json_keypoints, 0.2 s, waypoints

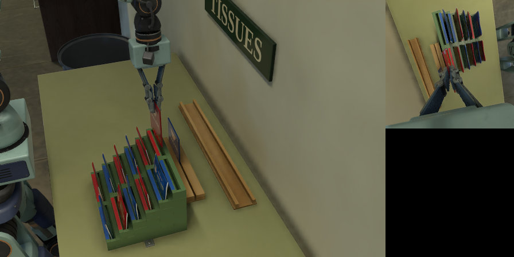R 436 -44 277, -1 -12 -99, -100 0 1, 3. Base. Camera 218 -1031 971, 25 75 -61, 95 -32 -1
{"arm": {"points": [437.4, -30.4, 396.5, 447.9, -44.5, 277.2, 424.7, -44.5, 277.4]}, "base": [0.0, 0.0, 0.000]}

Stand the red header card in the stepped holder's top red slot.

{"arm": {"points": [436.6, -29.0, 376.8, 445.5, -43.1, 257.6, 425.5, -43.1, 257.7]}, "base": [0.2, 0.2, 0.000]}
